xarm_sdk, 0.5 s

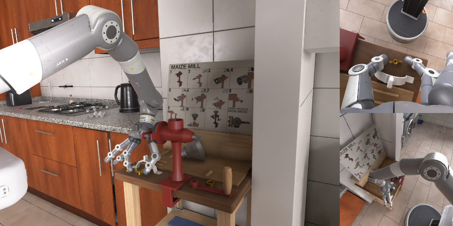R 568 44 27, -44 -15 -89, -38 93 4, 45, tips 0 -35 176, 30 124 157, 0 33 178, -30 122 159. Base. Camera 10 -628 389, 73 66 -18, 66 -75 -4
arm.set_servo_cartesian([567.8, 44.1, 27.5, 177.7, -27.6, -156.7])
arm.set_gripper_position(250)
arm.move_thumb(0.0, -35.1, 176.1)
arm.move_index(30.3, 124.3, 156.7)
arm.move_middle(0.0, 33.0, 178.0)
arm.move_ring(-30.3, 122.2, 159.3)
base.move(0.0, 0.0, 0.0)

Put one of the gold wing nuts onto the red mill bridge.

arm.set_servo_cartesian([573.6, 46.6, 26.1, 178.0, -24.8, -156.9])
arm.move_thumb(0.0, -35.2, 176.0)
arm.move_index(30.3, 124.4, 156.6)
arm.move_middle(0.0, 33.1, 177.9)
arm.move_ring(-30.3, 125.5, 156.0)
